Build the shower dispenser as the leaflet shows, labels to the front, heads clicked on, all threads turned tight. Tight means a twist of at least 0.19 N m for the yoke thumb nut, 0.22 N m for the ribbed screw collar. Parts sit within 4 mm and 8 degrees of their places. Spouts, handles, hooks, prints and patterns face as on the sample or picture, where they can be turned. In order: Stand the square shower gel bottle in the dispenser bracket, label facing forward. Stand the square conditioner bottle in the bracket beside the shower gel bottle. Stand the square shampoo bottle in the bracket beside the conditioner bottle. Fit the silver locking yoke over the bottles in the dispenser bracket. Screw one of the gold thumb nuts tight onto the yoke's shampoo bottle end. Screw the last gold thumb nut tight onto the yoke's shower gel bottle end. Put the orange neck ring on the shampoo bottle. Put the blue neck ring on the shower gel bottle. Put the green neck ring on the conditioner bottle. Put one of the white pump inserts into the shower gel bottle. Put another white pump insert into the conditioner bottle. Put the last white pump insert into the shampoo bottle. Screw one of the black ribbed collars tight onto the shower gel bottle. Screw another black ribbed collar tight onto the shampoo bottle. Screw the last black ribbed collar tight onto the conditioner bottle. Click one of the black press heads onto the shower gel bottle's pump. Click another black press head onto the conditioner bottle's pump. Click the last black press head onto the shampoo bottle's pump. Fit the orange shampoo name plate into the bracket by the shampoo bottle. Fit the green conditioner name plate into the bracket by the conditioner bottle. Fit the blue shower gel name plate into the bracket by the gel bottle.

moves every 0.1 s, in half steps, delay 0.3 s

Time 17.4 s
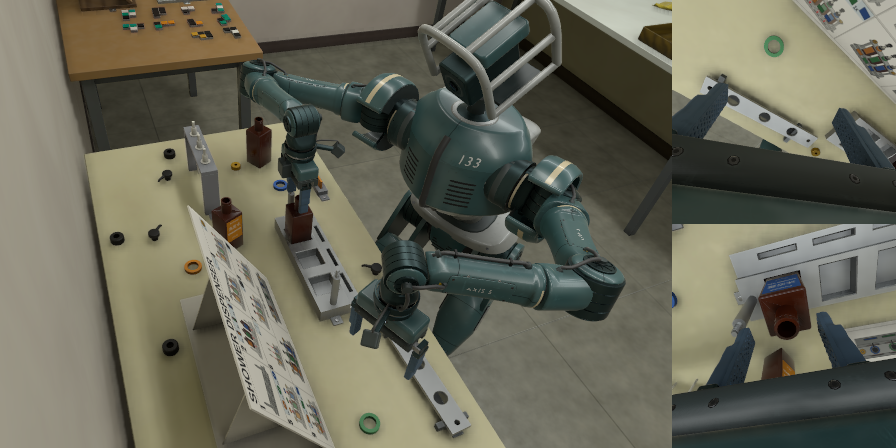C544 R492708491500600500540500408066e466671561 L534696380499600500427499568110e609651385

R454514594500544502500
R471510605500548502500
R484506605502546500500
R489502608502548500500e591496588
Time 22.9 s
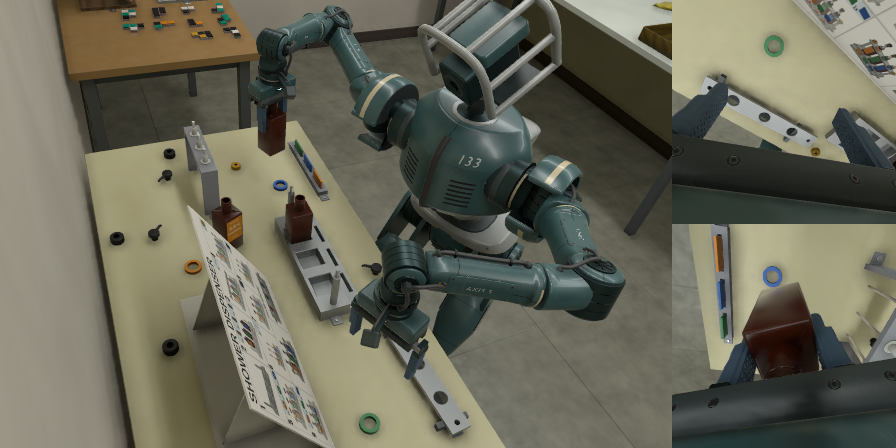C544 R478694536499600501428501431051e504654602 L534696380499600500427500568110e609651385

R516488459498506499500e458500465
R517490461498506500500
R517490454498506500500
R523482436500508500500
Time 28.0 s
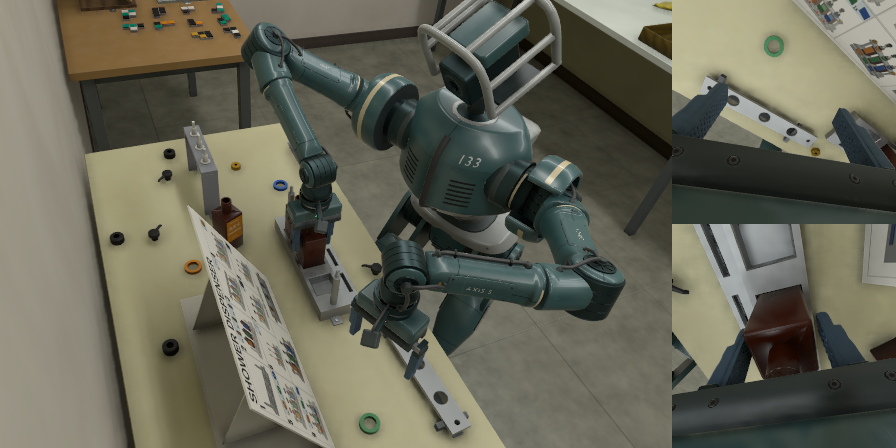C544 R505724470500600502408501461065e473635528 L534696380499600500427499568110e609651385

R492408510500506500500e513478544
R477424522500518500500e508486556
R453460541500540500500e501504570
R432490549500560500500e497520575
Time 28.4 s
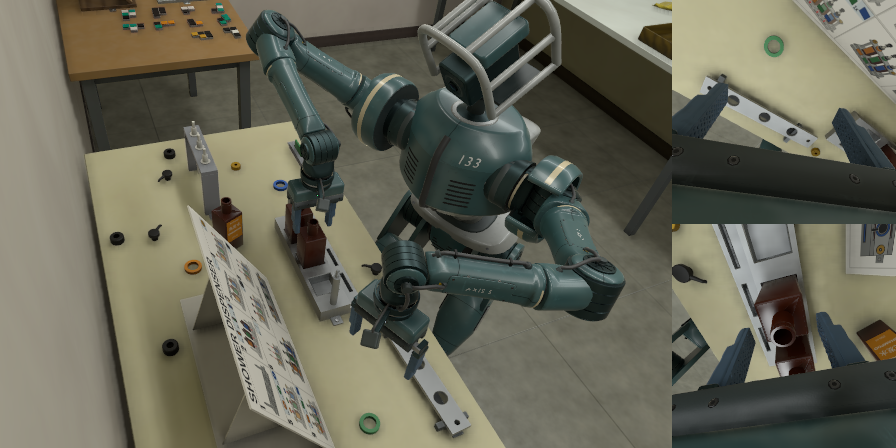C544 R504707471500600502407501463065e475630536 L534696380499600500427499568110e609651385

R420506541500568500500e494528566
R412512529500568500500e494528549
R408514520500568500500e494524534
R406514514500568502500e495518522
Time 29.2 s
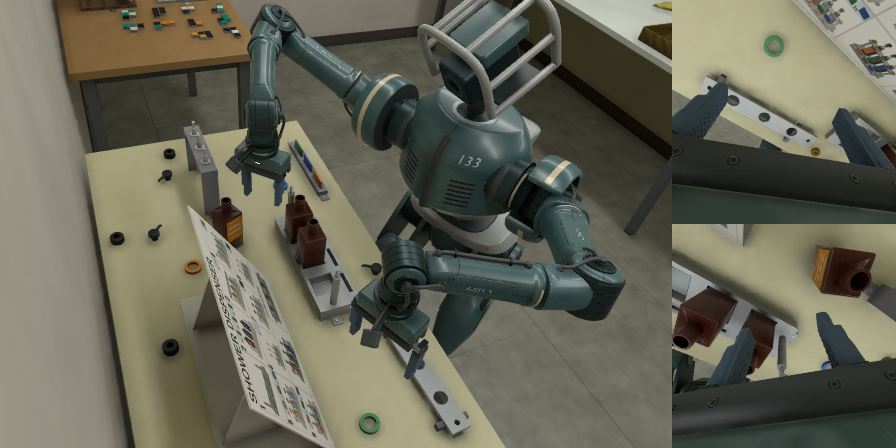C544 R468705483501600501416500555065e474638557 L534696380499600500427499568110e609651385

R452508506
R470506504500502502500
R486504502
hold
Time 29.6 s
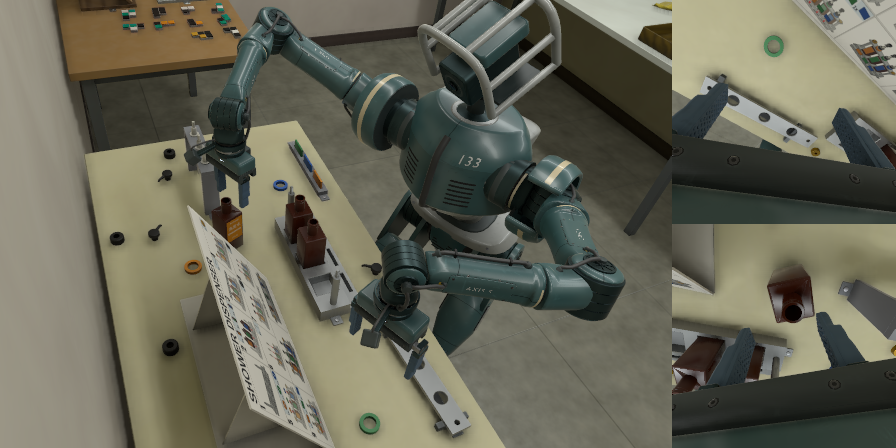C544 R456708485501600500426501567065e473640557 L534696380499600500427499568110e609651385

hold
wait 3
R502498500
hold
hold
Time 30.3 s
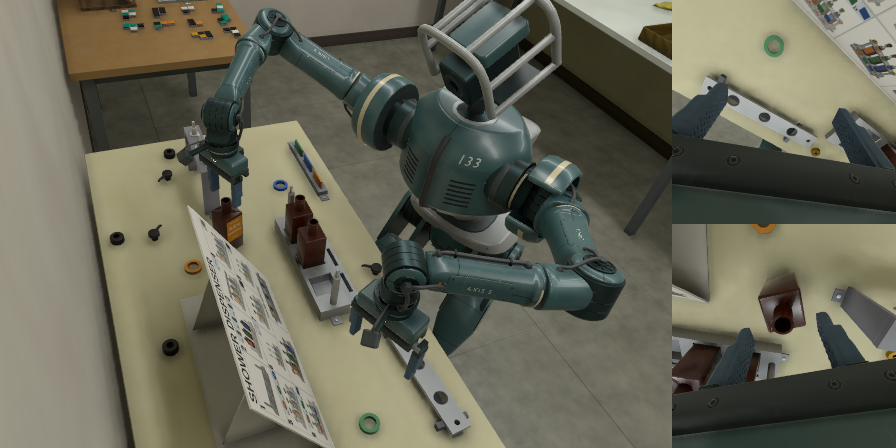C544 R455708485501600500426500567065e473640557 L534696380499600500427499568110e609651385

hold
R500516498500500500510
R500534498
R500554500
R500566500e487524491
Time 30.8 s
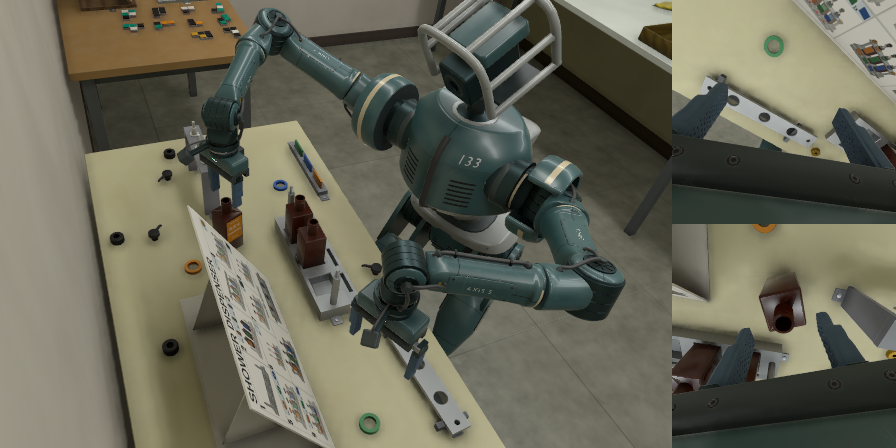C544 R455708485501600500426500567066e472641557 L534696380499600500427499568110e609651385

R500566498e487524491
R500556498e489518490
R500542500
R500528500
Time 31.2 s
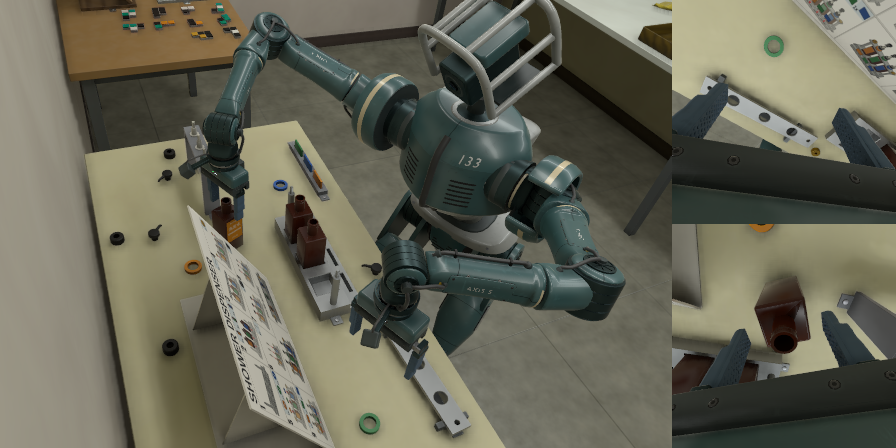C544 R455720485501600501426500567075e470645555 L534696380499600500427499568110e609651385

R500514500
hold
hold
R500500502500500500471
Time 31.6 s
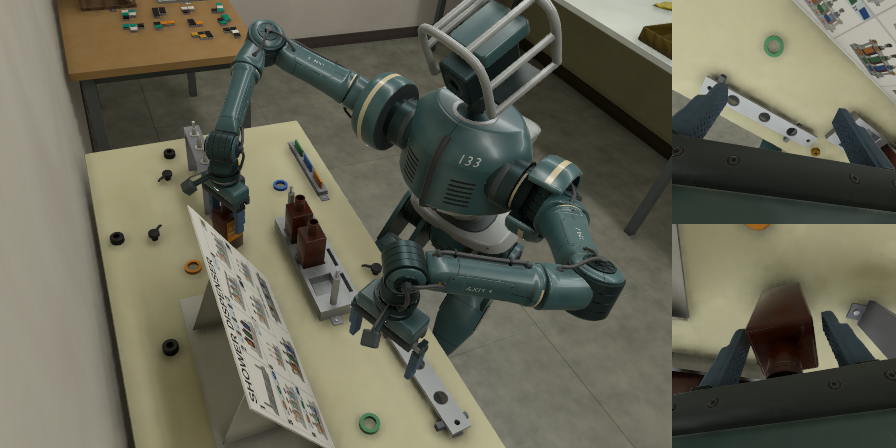C544 R455728484501600500426501567075e469646553 L534696380499600500427499568110e609651385

hold
R498500500
hold
hold
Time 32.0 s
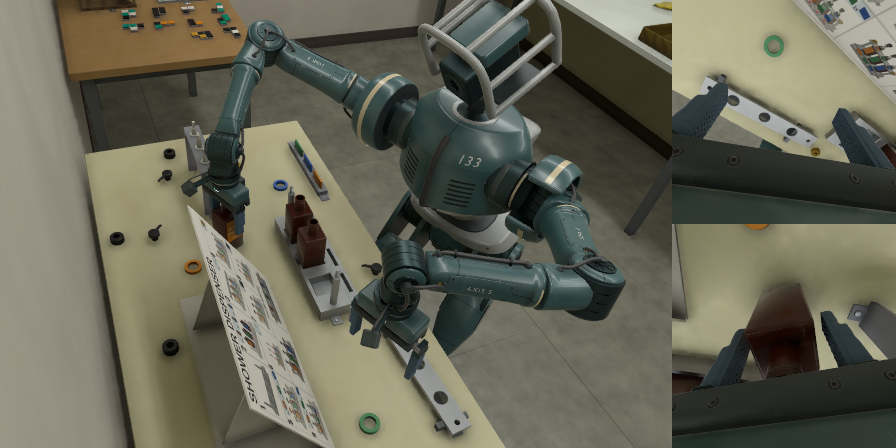C544 R455728485501600500426500567065e469646553 L534696380499600500427499568110e609651385

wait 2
R502500500500500500494
hold
R500500500
hold
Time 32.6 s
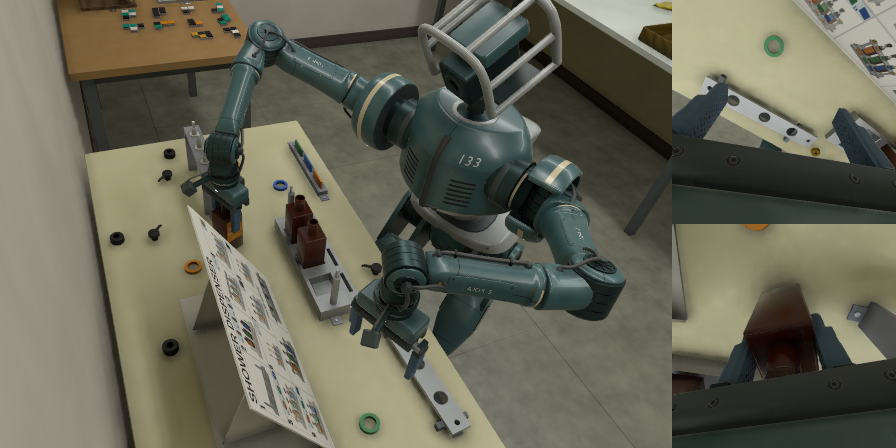C544 R455728485501600500426500567051e469646553 L534696380499600500427499568110e609651385

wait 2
R500480500500498500500
R500458502500492500500
R505432505500478500500
R510414508502462500500
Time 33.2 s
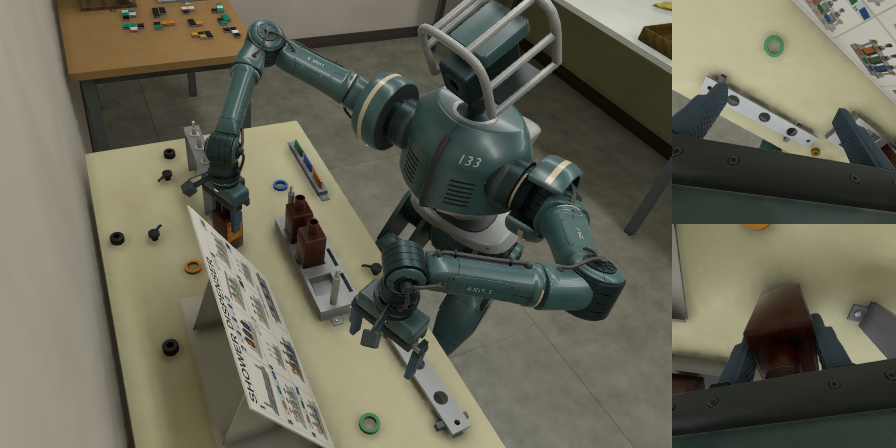C544 R455726485501600500425500566051e469646554 L534696380499600500427499568110e609651385

R514400515500454500500e516486529
R520398522500450500500e517492535
R529406532500450500500e518494537
R534410537502450500500e518496539
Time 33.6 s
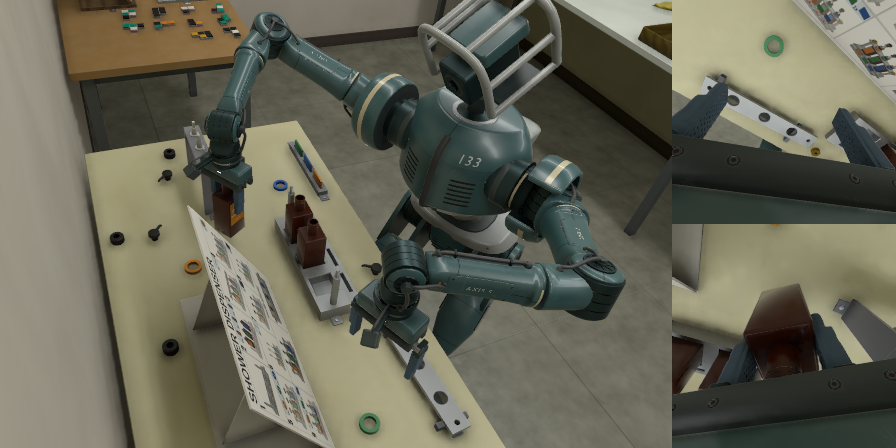C544 R457709486500600500412500547051e472642559 L534697380499600500427499568110e609651385

R535424539502458500500
R534442535502468500500
R526460528502482500500
R520476520500492498500
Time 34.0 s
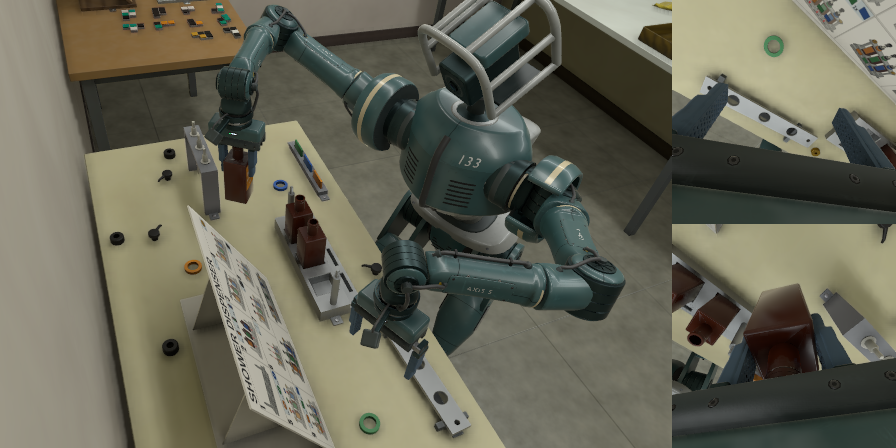C544 R463690494500600500401500513051e476642567 L534696380499600500427499568110e609651386

R509490510
hold
R500500500
hold
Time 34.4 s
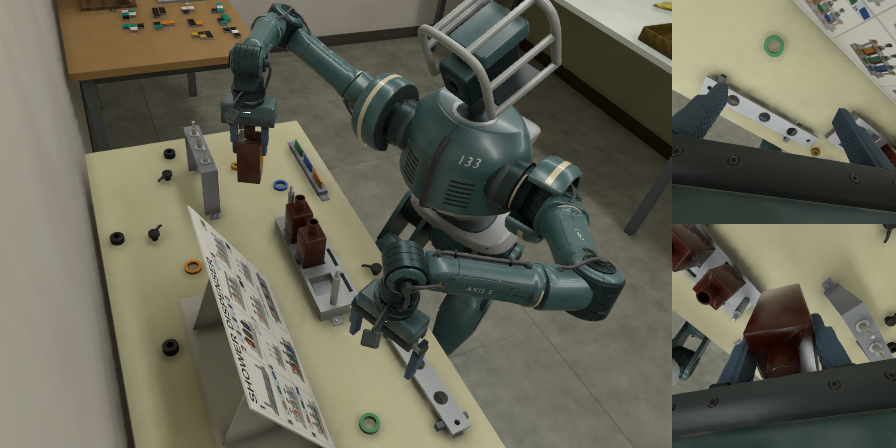C544 R467684498501600500400501504051e478643571 L534696380499600500427499568110e609651386

R501500504502500501500
R503502520507498504500
R505504542514496505500
R510506570516492506500
R514506585518490506500
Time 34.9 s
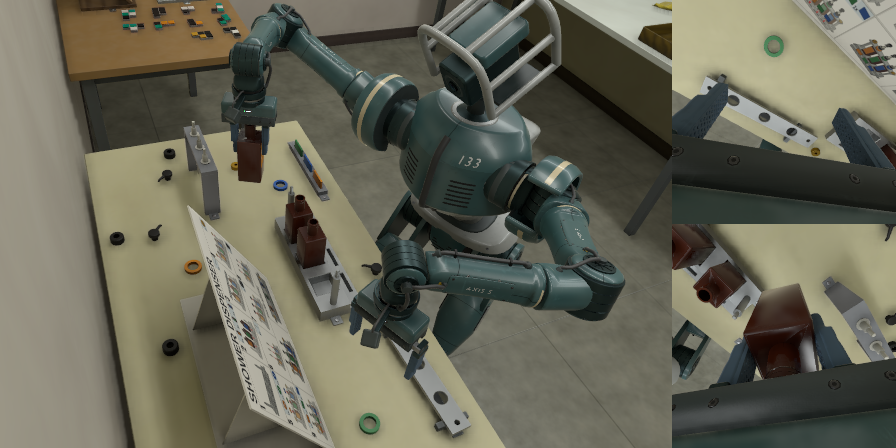C544 R468684500499600503400499504051e478643572 L534696380499600500427499568110e609651386

R512506571513492503500e510540541
R511506549506494500500e512528532
R510504541504496499500e511528528
R510504539502496500500e515522527
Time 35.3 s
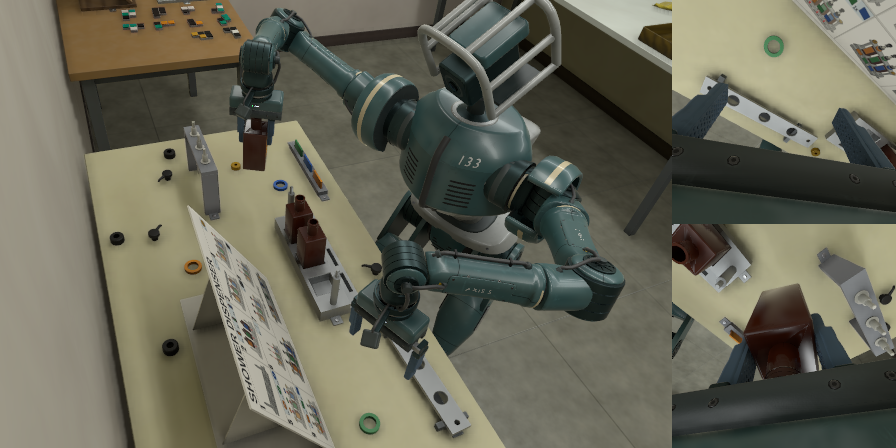C544 R470686515495599513400496497051e480651580 L534696381499600500427499568110e609651386

R509504537502496500500e522510527
R524506523498494499500e521508526
R544508501491492496500e515510519
R546506478482490494500e507514513
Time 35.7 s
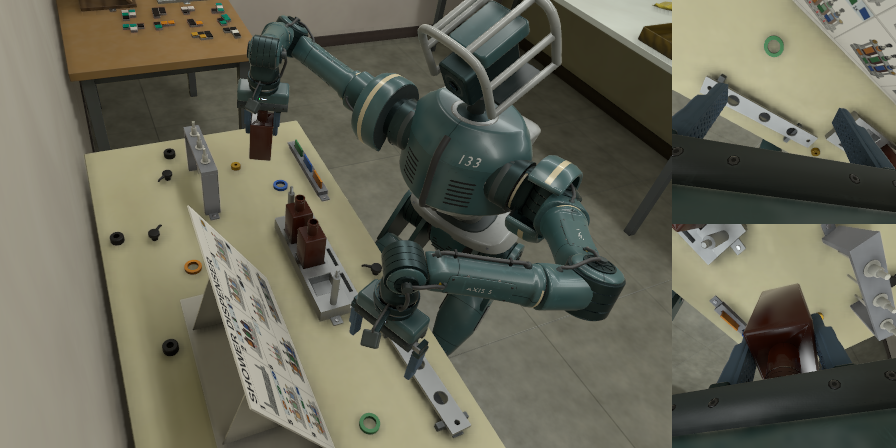C544 R472687524495599515400496494051e483656586 L534697380499600500427499568110e609651385

R535502460473492490500e500524506
R526498456466494488500e500532506
R520496458466496488500
R518494458466496490500
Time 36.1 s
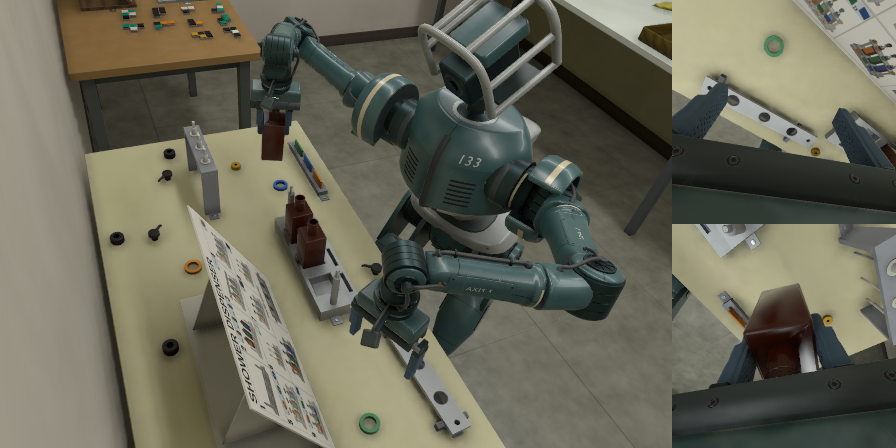C544 R480688521497600505401498488051e485660589 L534696380499600500427499568110e609651385

R517494461465496491500
R517492461463496491500
R517490461463496491500
R516490459465496492500
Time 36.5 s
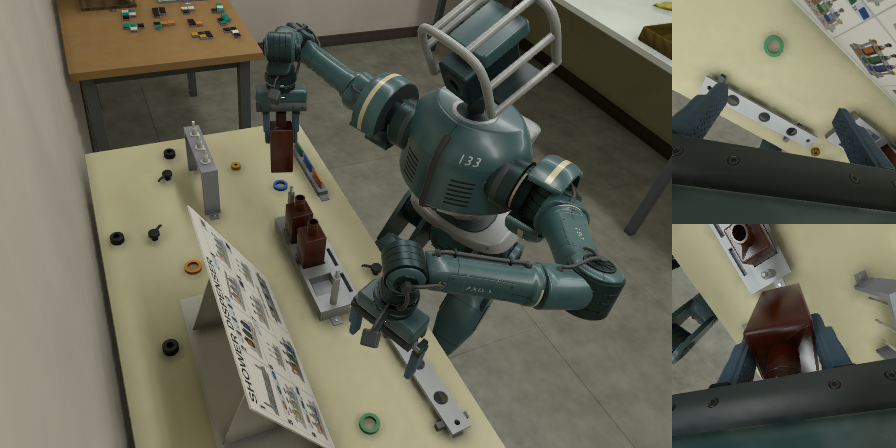C544 R485687511507597477401504484051e490660594 L534697380499600500427499568110e609651385

R520490456465496492500
R525488446467496494500
R530486432472494497500e465526478
R532490432487492499500e422552446
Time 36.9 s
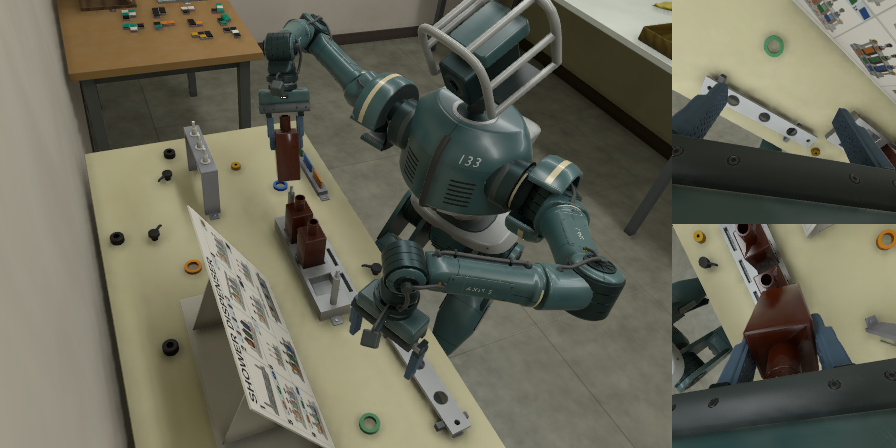C544 R488686503514588455402505481051e496659599 L534696380499600500427499568110e609651385

R528494441503492503500e393574406
R522496451512494505500e389582374
R521494453516496506500e403564356
R524494448523494511500e420526341
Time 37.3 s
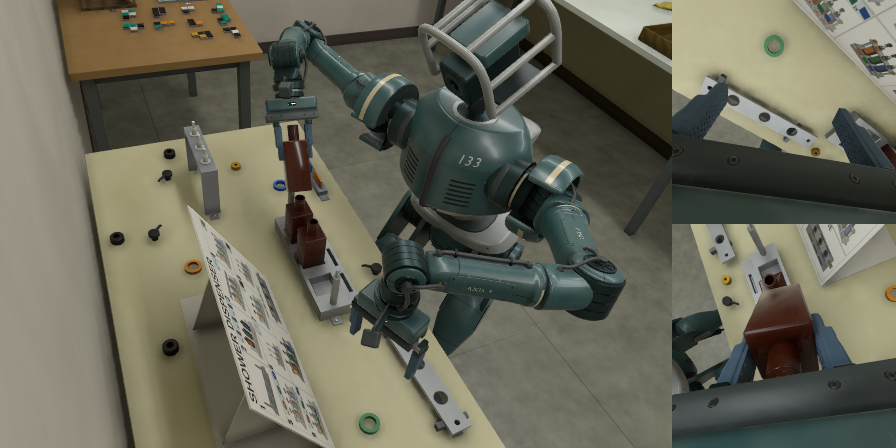C544 R495683490518581444403504475051e482669588 L534696380499600500427500568110e609651385

R527494445530494513500e440492330
R526496448533494514500e462468345
R526498450535492514500e483450370 Le500502500
R526502450534492512500e499436391
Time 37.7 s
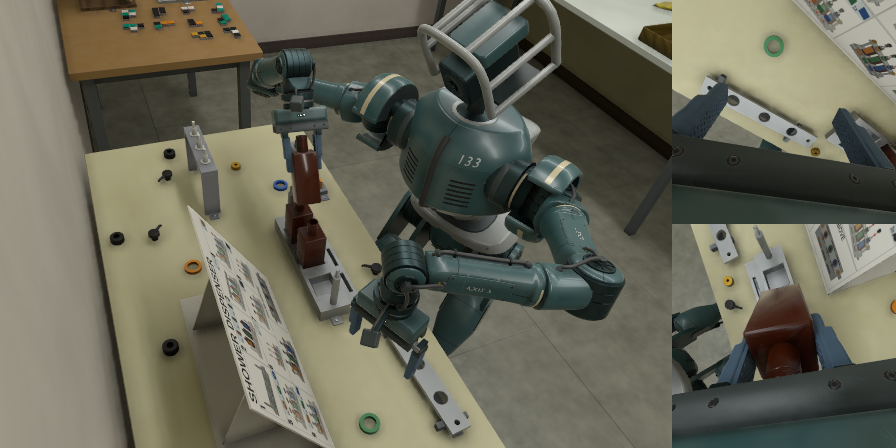C544 R500682478513590460404501471051e464676554 L534696380499600500427500568110e609651385

R526508448532492512500e509432407
R529520443532490510500e518434411
R530534439529490509500e526440415
R528554439518492508500e524456434
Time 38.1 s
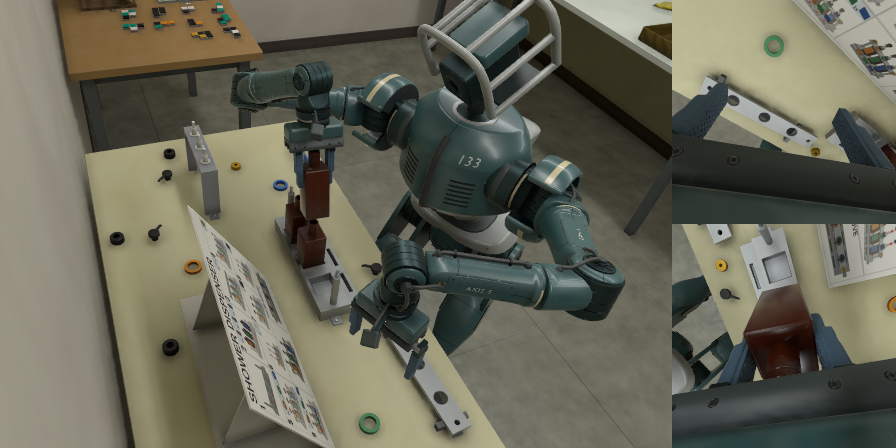C544 R505682468507598482406500467051e463663529 L534696380499600500427500568110e609651385

R523572446507494504500e516492450
R517586461502496500500e505528464
R512594474e498544478
R507592488
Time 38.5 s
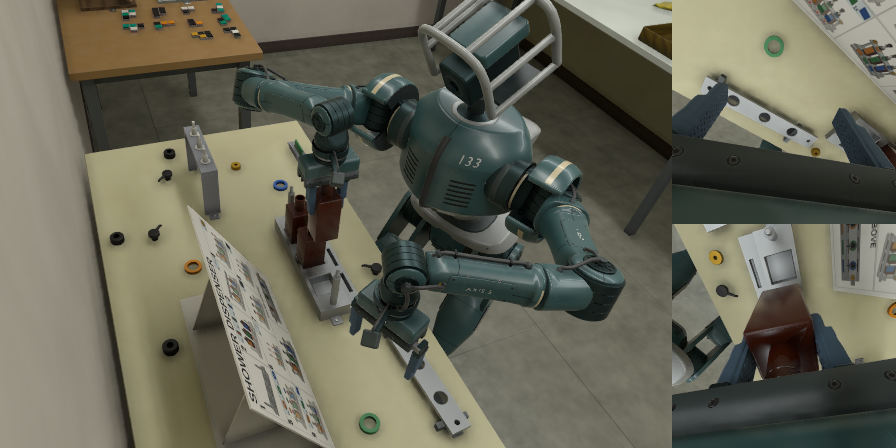C544 R511691456500600500408500461051e468654513 L534696380499600500427499568110e609651385

R503578497
R500558500
R500540500
R500518500
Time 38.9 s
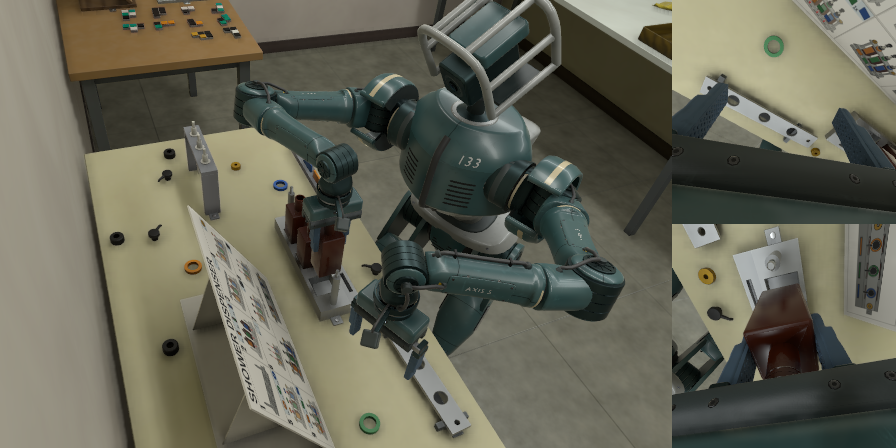C544 R513711451501600501409501459051e467664510 L534696380499600500427499568110e609651385

hold
R500500500
hold
hold
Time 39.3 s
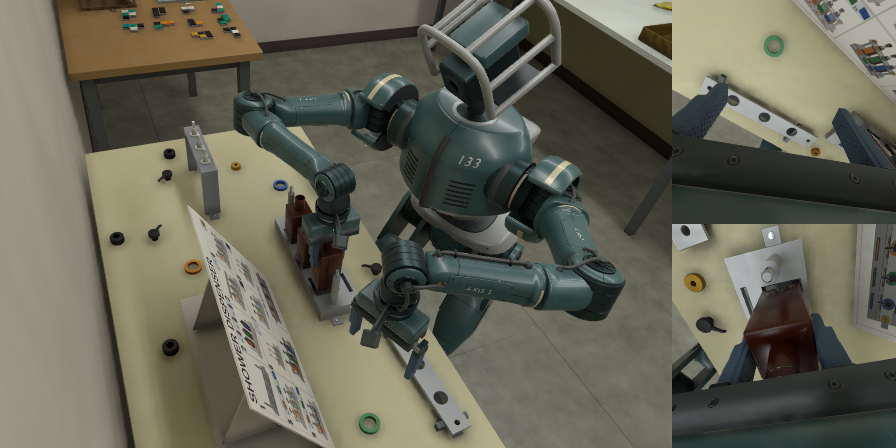C544 R513718451501600501409501459051e467666510 L534696380499600500427499568110e609651385

R500504498500500502500
R499508496502500501500
R500510498502500501500
R502510500
R502510500
